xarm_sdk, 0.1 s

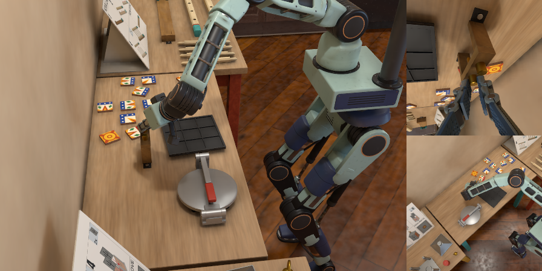R 657 139 99, 37 -61 -70, 86 51 1, 15. Base. Camera 649 1265 914, -12 -79 -61, -99 14 0
arm.set_servo_cartesian([656.5, 138.7, 99.2, 178.8, 45.6, 119.6])
arm.set_gripper_position(90)
base.move(0.0, 0.0, 0.0)

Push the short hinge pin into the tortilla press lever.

arm.set_servo_cartesian([655.9, 138.9, 130.6, 177.9, 45.7, 118.7])
arm.set_gripper_position(0)
base.move(0.0, 0.1, 0.0)
